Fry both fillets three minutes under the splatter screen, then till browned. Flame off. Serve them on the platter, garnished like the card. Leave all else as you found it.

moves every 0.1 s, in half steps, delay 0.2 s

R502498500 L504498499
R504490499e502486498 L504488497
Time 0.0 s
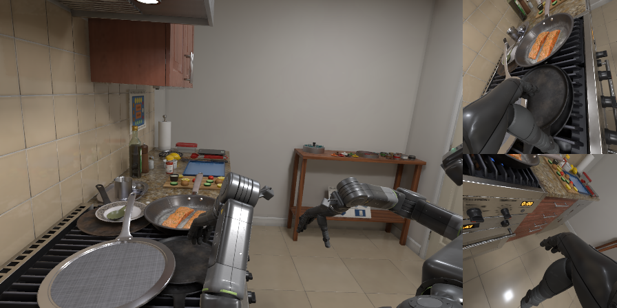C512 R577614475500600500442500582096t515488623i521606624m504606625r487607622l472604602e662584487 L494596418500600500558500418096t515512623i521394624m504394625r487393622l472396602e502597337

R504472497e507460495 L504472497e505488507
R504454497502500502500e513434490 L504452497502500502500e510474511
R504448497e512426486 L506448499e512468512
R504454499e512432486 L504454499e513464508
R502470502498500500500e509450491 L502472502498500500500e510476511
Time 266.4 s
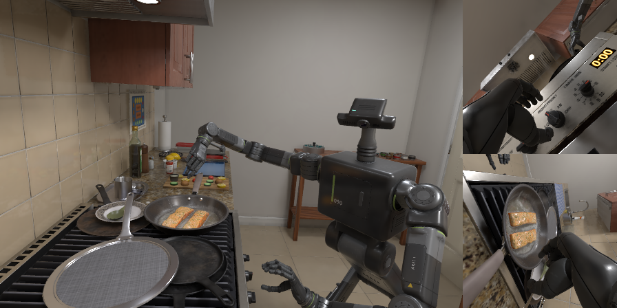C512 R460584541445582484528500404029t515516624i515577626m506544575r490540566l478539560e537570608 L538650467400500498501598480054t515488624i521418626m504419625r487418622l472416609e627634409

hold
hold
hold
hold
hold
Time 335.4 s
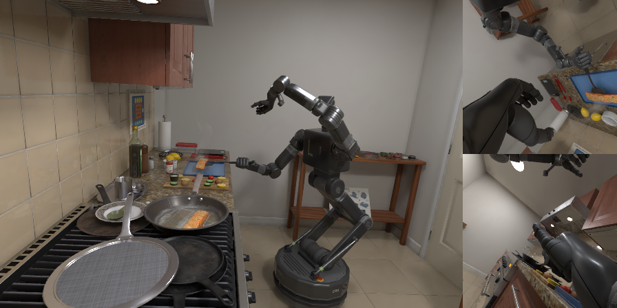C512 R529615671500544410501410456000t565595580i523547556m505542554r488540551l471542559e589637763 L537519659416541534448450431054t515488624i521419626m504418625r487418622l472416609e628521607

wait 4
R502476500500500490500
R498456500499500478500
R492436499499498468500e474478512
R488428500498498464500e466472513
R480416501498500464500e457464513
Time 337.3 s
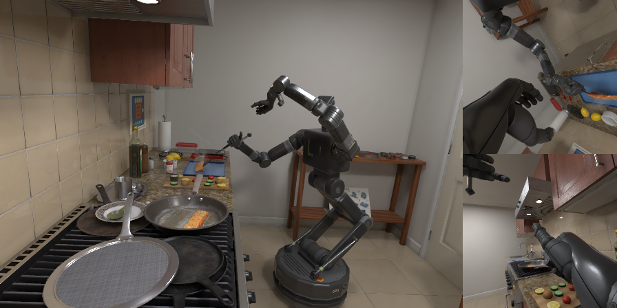C512 R519575672526531409445427459000t565595580i523547556m505542554r488540551l471542558e570618767 L537519659416541534448450431054t515488624i521419626m504418625r487418622l472416609e628521607

R544472499500500502500
R551464500500500512500
R557458501502500524500r500502497
R562470508501500532500e504494526
R564490520502500538500
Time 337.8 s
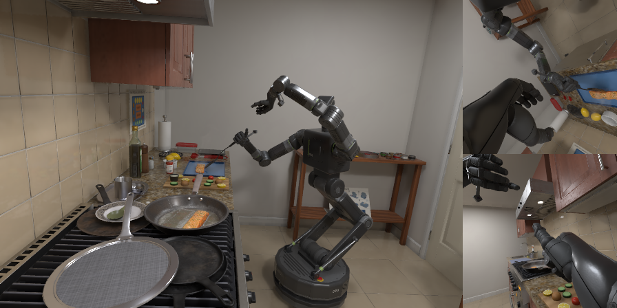C512 R528569671526531409444427460000t565595580i523547556m505542554r488540551l471541558e571617773 L537519659416541534448450431054t515488624i521419626m504418625r487418622l472416609e628521607

R560518533502498540500
R553536540501498542500
R545550544501498542500
R540556546503498542500
R532558548502498540500
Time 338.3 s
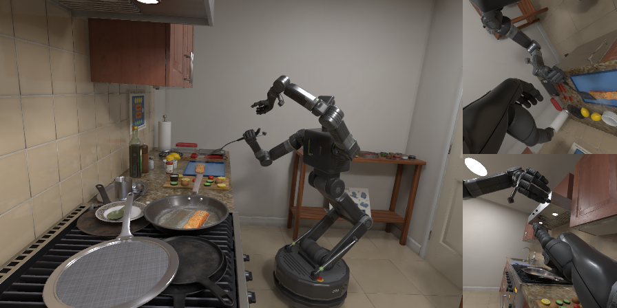C512 R542570677516539409469415458000t565595580i523547556m505542554r488540551l471541558e576620780 L537519659416541534448450431054t515488624i521419626m504418625r487418622l472416609e628521607

R524560547502498540500
R515562546502498540500
R509560545502498540500
R502550538501498532500
R500536528502498524500
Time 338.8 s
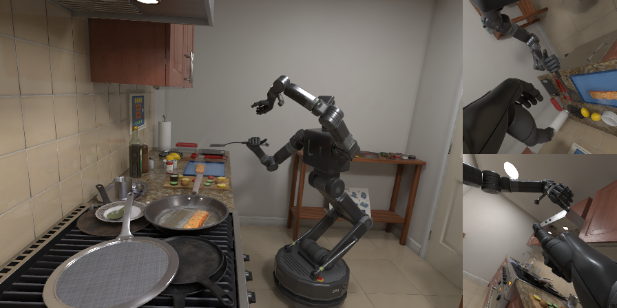C512 R548585689502543410499410457000t565595580i523547556m505542554r488540551l471541558e589631786 L537519659416541534448450431054t515488624i521419626m504418625r487418622l472416609e628521607

R500518514502498514500
hold
hold
R502496500
hold
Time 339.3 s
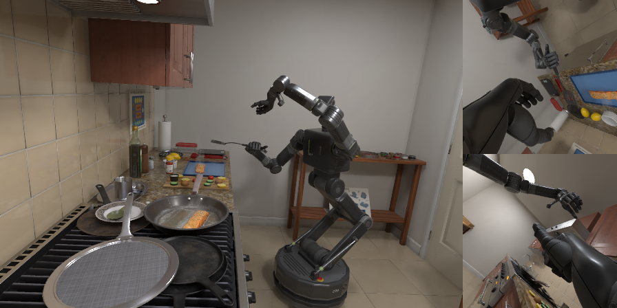C512 R548593695495543410516411456000t565595580i523547556m505542554r488540551l471541558e595634786 L537519659416541534448450431054t515488624i521419626m504418625r487418622l472416609e628521607

B501501500
B502505500
B504511500
B507517500
B510523500
B513528501
